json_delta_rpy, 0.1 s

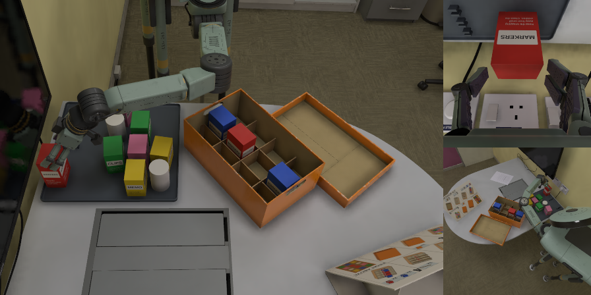R 570 -595 140, -22 -56 -80, 94 -35 -1, 90. Base. Camera 1389 -469 1098, -55 28 -79, 37 93 6

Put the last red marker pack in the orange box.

{"arm": {"position": {"x": -2.0, "y": -4.4, "z": -5.2}}}
